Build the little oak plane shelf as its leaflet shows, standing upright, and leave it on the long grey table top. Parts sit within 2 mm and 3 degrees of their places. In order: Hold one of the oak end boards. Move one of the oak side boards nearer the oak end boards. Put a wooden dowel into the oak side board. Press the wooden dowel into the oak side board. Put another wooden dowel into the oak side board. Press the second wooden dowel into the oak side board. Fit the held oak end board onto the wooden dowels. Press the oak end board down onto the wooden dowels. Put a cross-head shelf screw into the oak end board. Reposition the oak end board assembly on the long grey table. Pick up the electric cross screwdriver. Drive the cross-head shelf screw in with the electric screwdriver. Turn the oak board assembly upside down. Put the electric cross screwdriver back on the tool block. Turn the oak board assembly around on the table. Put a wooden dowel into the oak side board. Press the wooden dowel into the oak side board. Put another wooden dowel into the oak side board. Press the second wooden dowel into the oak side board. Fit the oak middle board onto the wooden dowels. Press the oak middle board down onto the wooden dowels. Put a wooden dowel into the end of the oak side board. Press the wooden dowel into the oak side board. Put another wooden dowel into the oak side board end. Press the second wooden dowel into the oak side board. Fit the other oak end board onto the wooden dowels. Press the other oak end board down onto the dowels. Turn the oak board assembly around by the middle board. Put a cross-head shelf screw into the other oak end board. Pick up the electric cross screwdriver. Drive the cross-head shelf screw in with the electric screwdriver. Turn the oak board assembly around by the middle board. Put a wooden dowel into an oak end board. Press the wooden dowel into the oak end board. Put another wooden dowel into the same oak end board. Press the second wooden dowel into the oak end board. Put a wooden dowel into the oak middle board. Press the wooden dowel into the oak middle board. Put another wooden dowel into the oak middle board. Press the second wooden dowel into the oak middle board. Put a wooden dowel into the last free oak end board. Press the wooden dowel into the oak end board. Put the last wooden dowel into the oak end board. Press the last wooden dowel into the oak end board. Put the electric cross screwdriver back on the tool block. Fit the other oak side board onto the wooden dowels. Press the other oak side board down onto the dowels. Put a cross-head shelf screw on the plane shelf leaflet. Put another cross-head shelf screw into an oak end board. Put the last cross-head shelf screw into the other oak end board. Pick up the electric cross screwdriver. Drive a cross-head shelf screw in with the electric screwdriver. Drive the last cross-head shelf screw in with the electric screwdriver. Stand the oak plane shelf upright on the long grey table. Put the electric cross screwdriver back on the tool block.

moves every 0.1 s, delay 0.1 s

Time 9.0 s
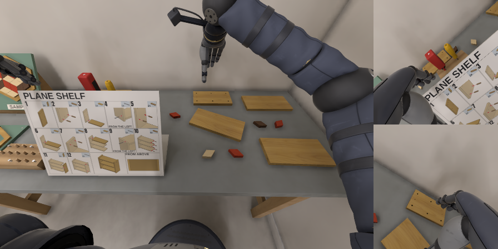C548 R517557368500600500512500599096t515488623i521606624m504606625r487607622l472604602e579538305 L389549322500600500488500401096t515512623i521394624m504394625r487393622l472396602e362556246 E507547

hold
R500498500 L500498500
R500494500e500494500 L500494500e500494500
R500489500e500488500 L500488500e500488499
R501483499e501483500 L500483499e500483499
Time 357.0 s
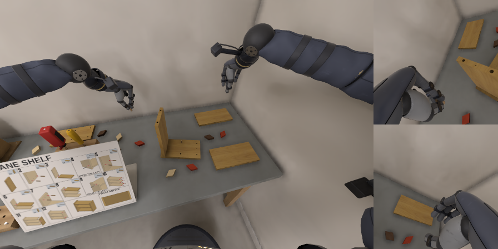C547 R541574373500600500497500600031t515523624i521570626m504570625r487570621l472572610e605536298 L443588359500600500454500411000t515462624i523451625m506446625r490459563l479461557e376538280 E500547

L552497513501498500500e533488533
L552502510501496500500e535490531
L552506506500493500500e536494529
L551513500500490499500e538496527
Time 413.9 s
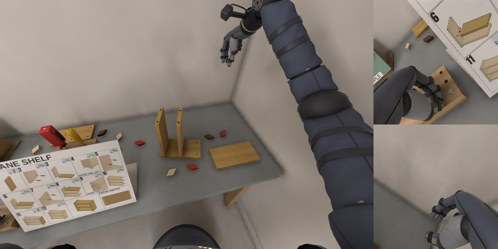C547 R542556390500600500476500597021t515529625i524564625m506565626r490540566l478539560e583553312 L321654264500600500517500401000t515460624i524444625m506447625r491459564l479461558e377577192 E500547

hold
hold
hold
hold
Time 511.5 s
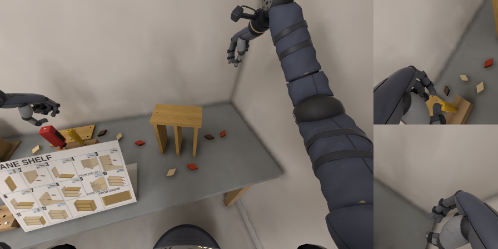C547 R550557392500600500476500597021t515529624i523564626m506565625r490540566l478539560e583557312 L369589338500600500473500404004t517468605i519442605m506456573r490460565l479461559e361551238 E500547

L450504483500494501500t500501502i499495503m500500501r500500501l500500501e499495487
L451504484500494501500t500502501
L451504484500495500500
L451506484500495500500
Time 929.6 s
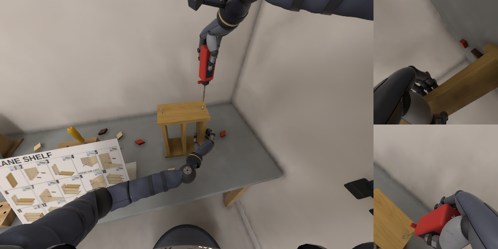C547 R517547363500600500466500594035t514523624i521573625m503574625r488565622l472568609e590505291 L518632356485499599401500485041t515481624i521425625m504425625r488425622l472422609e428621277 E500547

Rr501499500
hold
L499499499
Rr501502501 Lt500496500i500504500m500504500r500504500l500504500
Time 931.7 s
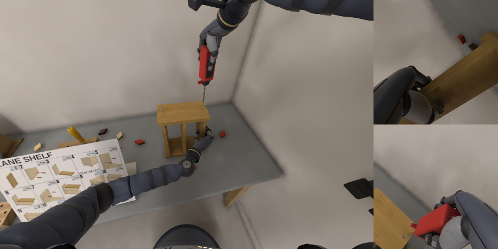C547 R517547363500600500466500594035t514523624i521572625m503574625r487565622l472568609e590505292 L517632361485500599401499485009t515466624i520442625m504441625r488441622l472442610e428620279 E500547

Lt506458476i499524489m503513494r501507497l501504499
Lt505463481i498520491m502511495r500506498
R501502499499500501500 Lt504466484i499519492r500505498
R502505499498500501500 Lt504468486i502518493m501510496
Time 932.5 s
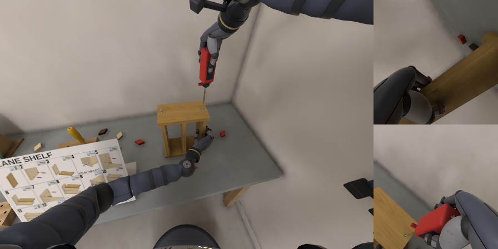C547 R517549362499600498466501594035t515523624i521573625m503574625r488564621l472568609e591506292 L518632361485500599401499485010t516467624i520442625m504442625r487442622l472442609e428620279 E500547

Lt503465484i500518493m501510496r501505498
R498499499
R497499499 Lt503465483r500505498
R498501500 Lt502466484
R499504500
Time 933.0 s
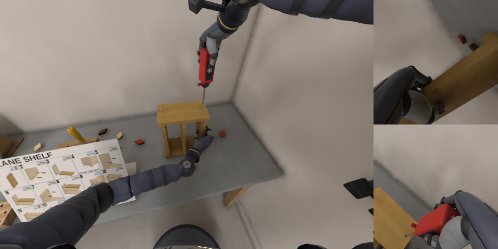C547 R517549362499600498466501594035t515523624i521573625m503574625r488564621l472568609e591506292 L518632361485500599401499485010t516467624i521442626m505442626r488442622l472442609e428620279 E500547

R500505500 Lt502468486i499516493m500509496
R500504500
R500505500 Lt502469486
R499507500499500500500m502477491r501500500 Li498515494
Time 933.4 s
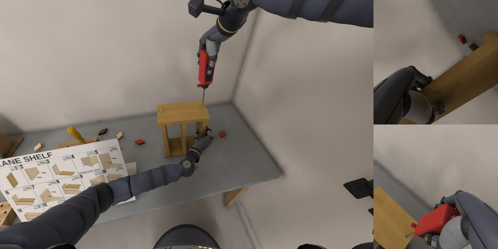C547 R517550363499600499466501594035t515523624i521573625m503573625r488564621l472568609e591506293 L518632361485500599401499485010t516467624i522442625m504442626r487442622l472442609e428620279 E500547

R499509500 Lt502469487m500508496
R500511500 Lt502469486
hold
Rr501498500
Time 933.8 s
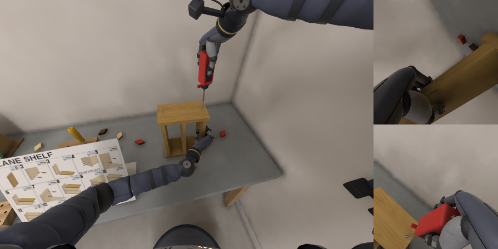C547 R517551363498600499466500594035t514523624i522572625m505574625r488564621l472568609e591507293 L518632361485500599401499485010t515467624i521442626m504442626r487442622l472442609e428620279 E500547

Lt502468486i499517493m501509496
hold
Rr501501500 Lt502467485i498517493
hold
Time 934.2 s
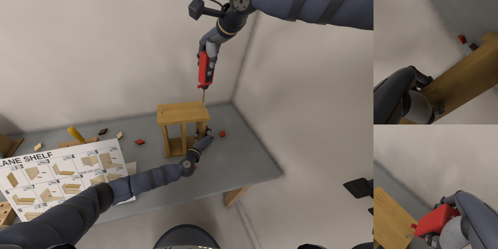C547 R517551363499600499466501594035t514523624i522572625m505574625r488564621l472568609e591507293 L518632361485500599401499485010t516467624i523442626m505442625r487442622l472442609e428620279 E500547

Rr501500500
Rt509554471m500477491r501495499
R500508500
R500509500r501497500
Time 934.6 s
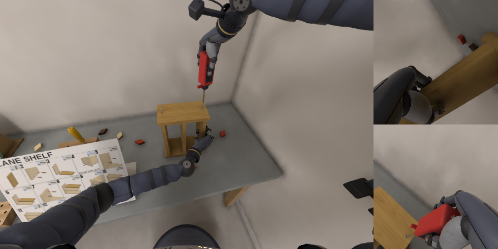C547 R517552363499600499466501594035t513523624i522572625m506574625r488564621l472568609e591507293 L518632361485500599401499485010t515467624i521442625m505442625r487442622l472442609e428620279 E500547

R500510500t510554470r500500501
R500511501
R500512501r500502501
R500513501t511554470r500504501
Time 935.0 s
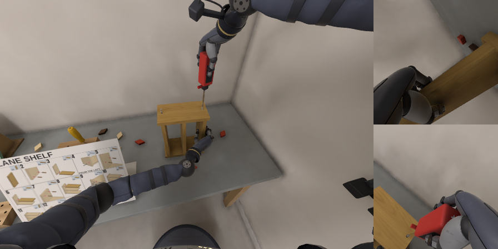C547 R517552363498600499466500594035t513522624i522571625m506574625r488564622l472568609e592507293 L518632361485500599401499485010t515467624i521442626m505442626r487442622l472442609e428620280 E500547

R500514501 Ll501504499
R500515501t510555468i498467487m499480494r500499499
Rr500496498
Rr500494498
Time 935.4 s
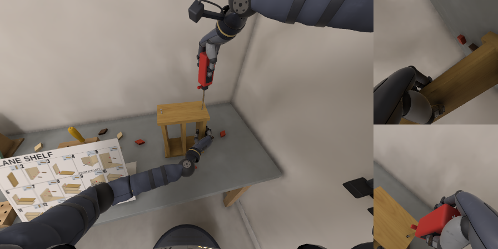C547 R516552363498600499465500594035t511523623i520572625m506574625r487566622l472568609e592507294 L518632361485500599401499485010t515467624i521442626m505442626r487442622l472442609e428620280 E500547

R501514501i500466487r501491497
hold
Rr501494498
Rr501498500
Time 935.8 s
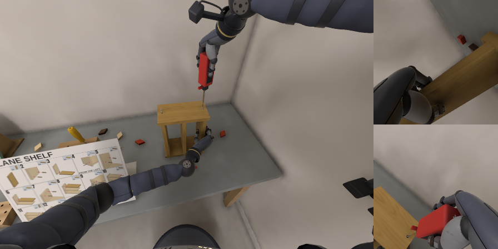C547 R516553363498600499465500594034t508524623i523571625m506576625r487564621l472568609e592507294 L518632361485500599401499485010t515467624i521442626m505442626r487442622l472442609e428620280 E500547

hold
Rt518553469r501496499
Rt525552470i496468487
hold
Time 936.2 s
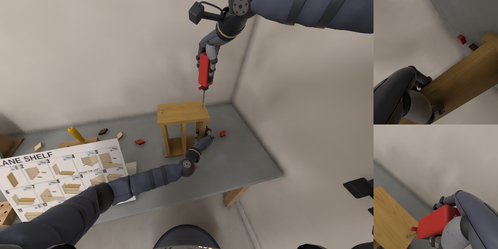C547 R516553363498600499465500594034t507524623i524571625m507576626r487565622l472568609e592508294 L518632361485500599401499485010t515467624i521442626m505442626r487442622l472442609e428620280 E500547

Rt522553469
Rt516554468i488468486
hold
hold
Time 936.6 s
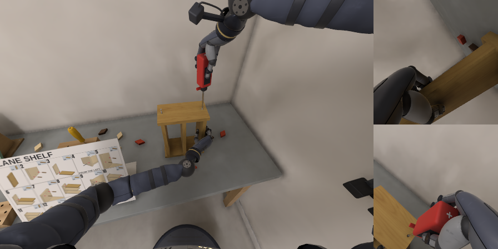C547 R516553363498600499465501594035t523523624i525573626m505573625r488561620l472568609e592508294 L518632361485500599401499485010t515467624i521442626m505442626r487442622l472442609e428620280 E500547

hold
hold
hold
hold
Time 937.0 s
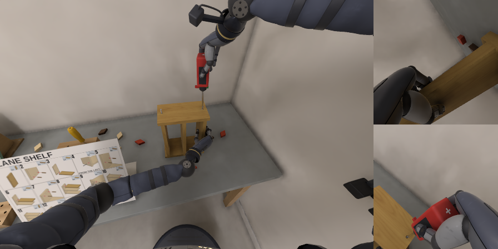C547 R517554363499600500465500594026t539529621i516574625m504567624r488561620l472568609e592508293 L518632361485500599401499485010t515467624i521442625m505442625r487442622l472442609e428620279 E500547

hold
hold
hold
hold
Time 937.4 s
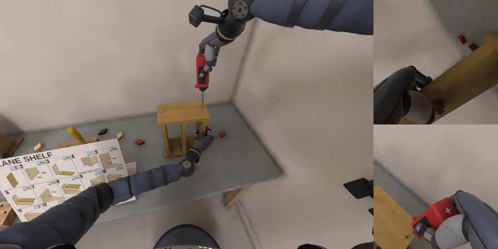C547 R517554363499600500465499594025t540529621i516573625m504566624r488561620l472568609e592508293 L518632361485500599401499485010t515467624i521442625m505442625r487442622l472442609e428620279 E500547

hold
R501509498
R501510498
R502511499
R502512499
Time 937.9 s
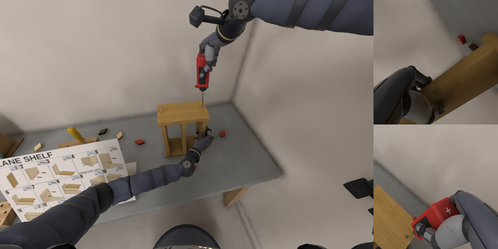C547 R517554363498600501465499594025t540530621i516573625m504567624r488561620l472568609e592508293 L518632361485500599401499485010t515467624i521442626m505442626r487442622l472442609e428620279 E500547

R502513499
R502514499
R502515499
R503516499 Lr501505498l502504499
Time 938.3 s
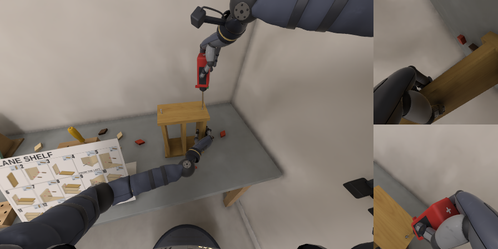C547 R517554363498600501465498594025t540530621i516573625m504566623r488561620l472568609e593508293 L518632361485500599401499485010t515467624i521442626m505442626r487442622l472442609e428620279 E500547

R503517499
R503518499
R503519499
R503520499
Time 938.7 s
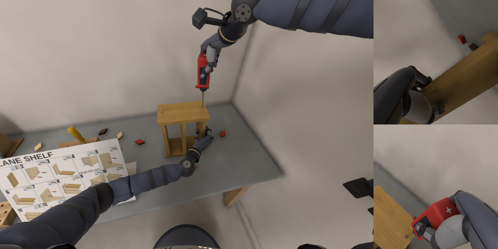C547 R518555363497600501465498594025t541530620i516573625m504566623r488561620l472568609e594509293 L518632361485500599401499485010t515467624i521442626m505442626r488442622l473442610e428620280 E500547

R503521500
R503521500
R504522500
R504523500
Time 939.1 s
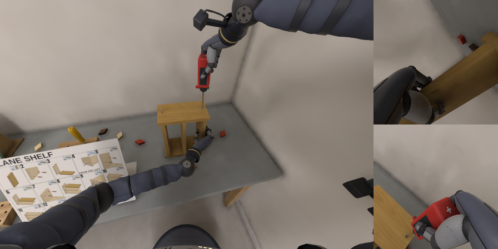C547 R518555364497600501465498594024t541530620i515573625m504566623r488561620l472568609e594509294 L518632361485500599401499485010t515467624i521442626m505442626r488441622l473442610e428620280 E500547

R504523500
R504524500e499502502
R504525500
R503526500
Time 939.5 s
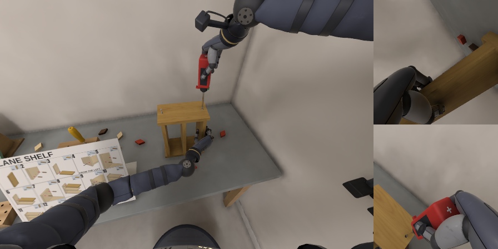C547 R519556364496600502465497594024t542531620i516573625m504566623r488561620l472568609e595509293 L518632361485500599401499485010t515467624i521442626m505442626r488441622l473442610e428620280 E500547

hold
R503525500
hold
hold
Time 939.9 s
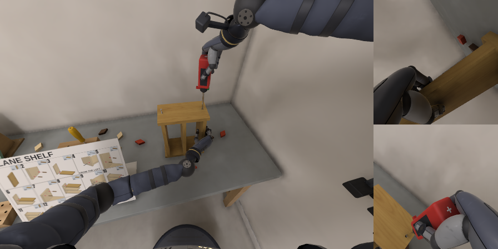C547 R519556364496600502465497593024t542531620i515573624m504566623r488561620l472568609e595509293 L518632361485500599401499485010t515467624i521442626m505441626r488441622l473442610e428620280 E500547

hold
hold
hold
hold
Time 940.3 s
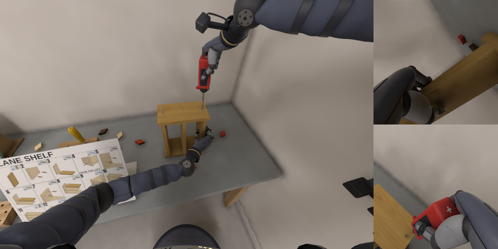C547 R519556364496600501465497593024t542531620i515573624m504566623r488561620l472568609e595509293 L518632361485500599401499485010t515467624i521442626m505442626r488441622l473442610e428620280 E500547

hold
hold
hold
Lt503468486l500504499
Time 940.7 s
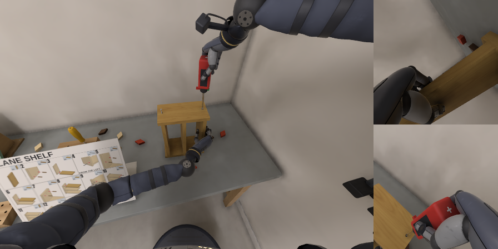C547 R519557364496600501464498593024t542531620i515573624m504566623r488561620l472568609e595510293 L518632361485500599401499485010t515467624i521442626m505442626r488441622l473442610e428620280 E500547

hold
hold
hold
hold
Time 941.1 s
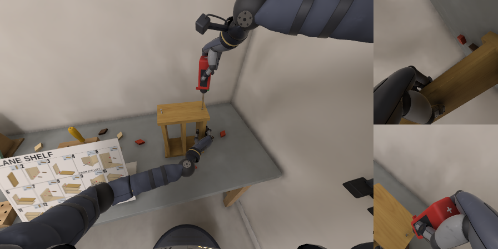C547 R519557364497600501464498593024t542531620i515573625m504566623r488561620l472568609e595510293 L518632361485500599401499485010t515467624i521442626m505442626r488441622l472442610e428620280 E500547

hold
hold
R503520500
hold
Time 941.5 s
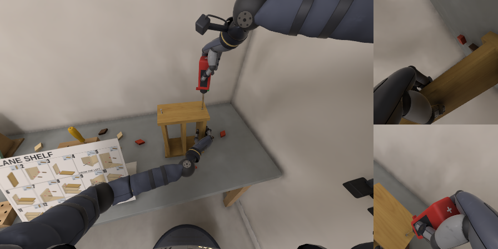C547 R519557363497600501464498593024t542531620i516573625m504566623r488561620l472568609e595510293 L518632361485500599401499485010t515467624i521442626m505442626r488441622l472442610e428620280 E500547

R502521500
hold
hold
hold
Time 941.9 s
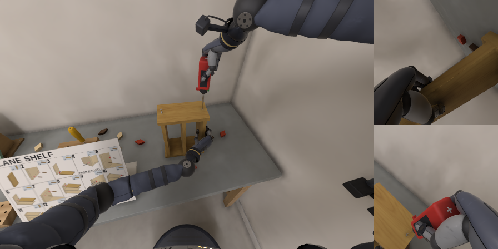C547 R519558364497600501464498593024t542531620i516573625m504567623r488561620l472568609e595510293 L518632361485500599401499485010t515467624i521442626m505442626r488441622l472442610e428620280 E500547

hold
hold
hold
R503520500
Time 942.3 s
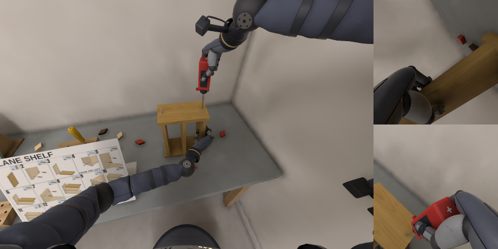C547 R519558363497600501464498593024t542531620i516573625m504567623r488561620l472568609e595510293 L518632361485500599401499485010t515467624i521442626m505442626r488441622l472442610e428620280 E500547

hold
R502521500
Lt502468486m499509496l501505498
R502521500
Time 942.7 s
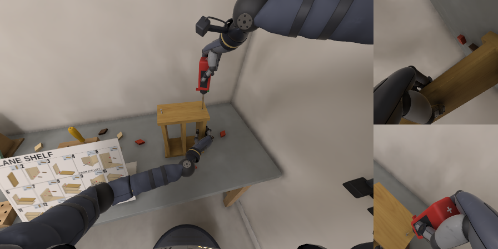C547 R519558363497600501464498593024t542531620i516573625m504567623r488561620l472568609e595510294 L518632361485500599401499485010t515467624i521442626m505442626r488441622l472442610e428620280 E500547

hold
hold
hold
Lt502469487m501508497r501504498l501504499
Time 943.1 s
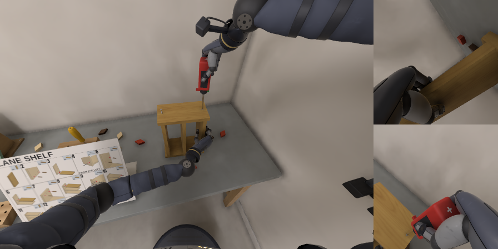C547 R519558363497600501464498593025t541531620i516573625m504567624r488561620l472568609e595510294 L518632361485500599401499485010t515467624i521442626m503442626r488442622l472443609e428620280 E500547

hold
hold
Lt502470487i499516493r500503499
R503522501 Lt502471488
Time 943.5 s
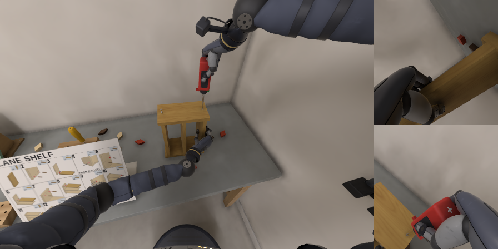C547 R519558363497600501464498593025t540530620i516574625m504568624r488561620l472568609e595510294 L518632361485500599401499485010t515467625i521442626m503441626r488441622l472442609e428620280 E500547

hold
hold
hold
hold
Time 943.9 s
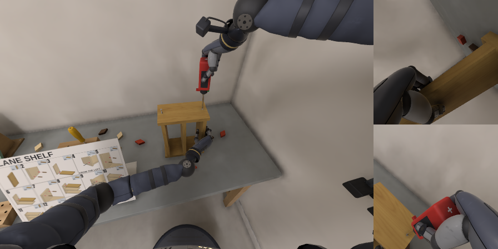C547 R519558363496600501464498593025t540530620i516574625m504568624r488561620l472568609e595510294 L518632361485500599401499485010t515467624i521442625m503441626r488441622l472442609e428620280 E500547

R502523500
Lt502470487r500504499
hold
hold
R503522501t488546472
Rt487546472
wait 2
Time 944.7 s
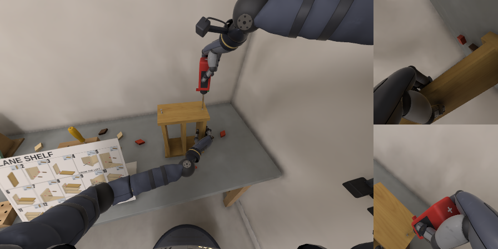C547 R519558363496600501464498593026t539530620i516574625m504568624r488561620l472568609e595510294 L518632361485500599401499485010t515467624i521442625m503441626r487441622l472442609e428620280 E500547

hold
hold
hold
Li499517493m501509496r501505498
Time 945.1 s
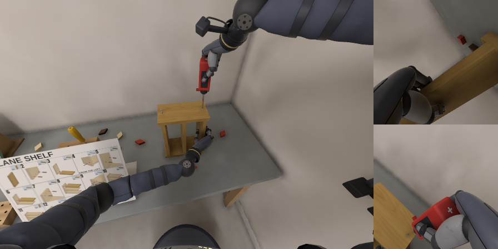C547 R519558363496600501464498593026t539530620i516574625m504568624r488561620l472568609e595510294 L518632361485500599401499485010t515467624i521442625m503441626r487441622l472442609e428620280 E500547

hold
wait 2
R501512500 Lt501469486r500504499
R500504499
R500502499
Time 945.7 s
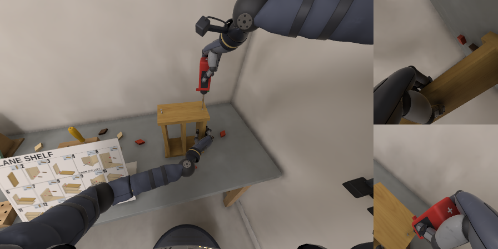C547 R519558363497600500464499593026t539530620i516574625m504569624r488561620l472568609e595510294 L518632361485500599401499485010t515467624i521442625m504442626r488441622l472442609e428620280 E500547

hold
hold
R497491498
R491479498e489489499
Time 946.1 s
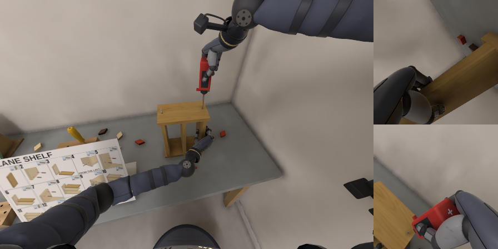C547 R519558362498600499465500594026t538530621i515575625m504569624r488561620l472568609e594509293 L518632361485500599401499485010t515467624i521442625m504442626r488441622l472442609e428620279 E500547

R475477496e479486502 L499500500
R461484494e471487506 Lt502468485r501504498
R454488493500500501500e467489507
R454488493e466490506
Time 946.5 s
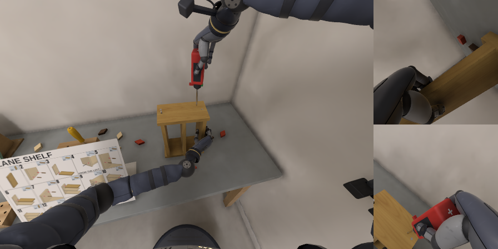C547 R509550361499600498466502594026t538530621i515574625m503568624r488561620l472568609e586504294 L517632361485499599401499485010t515467624i521442625m504442626r488442622l472443609e428620279 E500547

R456489493500500501500e465492506
R456489493e464493505 Lt503466484i499518492m501509495
R455489493500500501500e463494503
R457491493500500501500e464496502 Lt503465484r500503499l502505499
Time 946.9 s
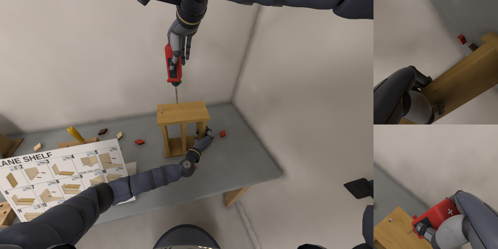C547 R490545358498600498466501594026t538530621i515574625m503568624r488561620l472568609e570501297 L518632361485499599401499485010t515467624i521442625m504442625r488442621l472443609e428620279 E500547

R469502495e476500502 Lt503464483i498519492m500510496
R483512497e488503503 Lt503463482i497520491r500504499
R495510499e497502502
Lt503464483i498519492
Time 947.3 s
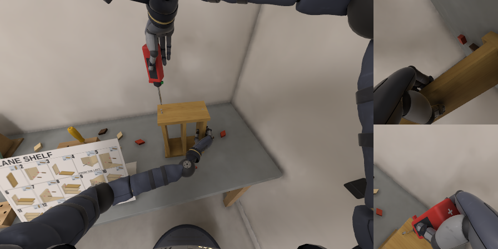C547 R476546356497600498466501594026t538530621i515574625m503568624r488561620l472568609e559500298 L518632361485499599401500485010t515467624i522442625m504442625r488441622l472443610e428620279 E500547

R500499500 Li503518492l502505498
hold
R499500500 Lt503466485i499517493m500509496
R499506500500500501500
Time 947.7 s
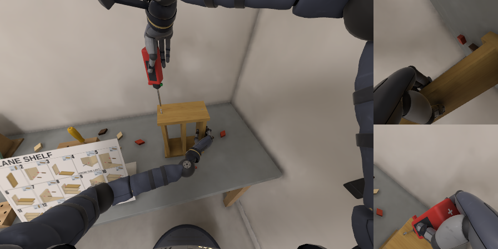C547 R476547356497600498466501594026t538530621i515574625m503568624r488561620l472568609e558501298 L518632361485499599401499485010t515467624i520443625m504442625r488442622l472443609e428620279 E500547

R498511501501500502500
R499508501 Lt503467485
hold
hold
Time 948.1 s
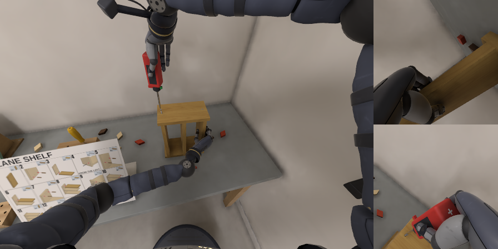C547 R475551356495600498466500594026t538530621i515574625m503568624r488561620l472568609e559502299 L518632361485500599401499485010t515467624i520443625m504442625r488442622l472443609e428620279 E500547

R500499499 Lt502468486i500516493m501508496l501504499
R501500499
R501502499
R500503499
R500504499 Lt503467485l501505498
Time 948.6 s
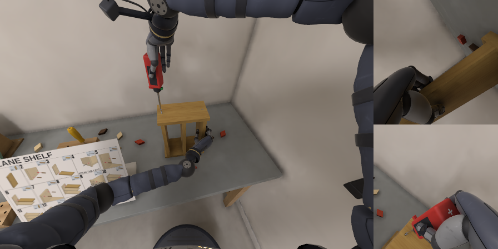C547 R475551356495600498466500594026t538530621i515574625m503568624r488561620l472568609e560502299 L518632361485499599401499485010t515467624i523443625m504442625r488442622l472443610e428620279 E500547

R500504500
R499504500
R499506499
R499509499 Lt503466485i497517493
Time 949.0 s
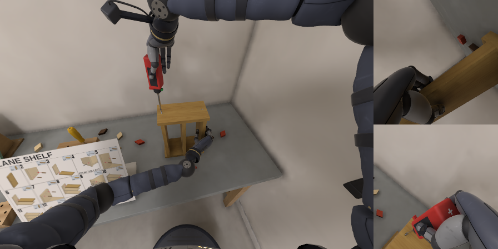C547 R475552356495600499466499594025t539530620i515574625m503568624r488561620l472568609e560502300 L517632361485499599401499485010t515467624i523443625m504442625r488442622l472443609e428620279 E500547

R499510500499500499500
hold
R499510500
hold
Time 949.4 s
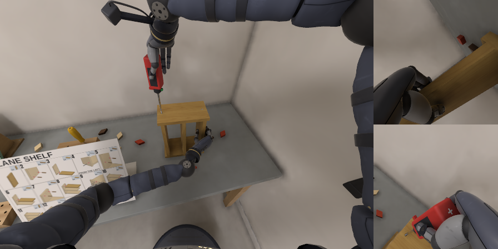C547 R475552356494600499466499594025t539530620i515574625m503568624r488561620l472568609e560502300 L517632361485500599401499485010t515467624i520442625m504442625r488442622l471443609e428620279 E500547

hold
hold
R499511500
R499512500
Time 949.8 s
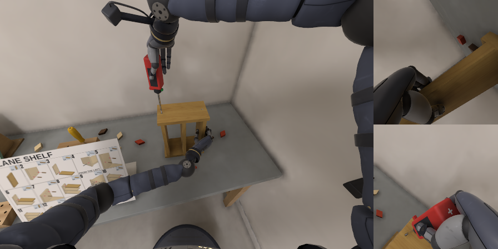C547 R475553356494600500466498594026t539530620i515574625m503568624r488561620l472568609e560502300 L517632361485500599401499485010t515467624i520442625m504442625r488442622l471443609e428620279 E500547

R499513500
R499514500
R499515500
R499516500
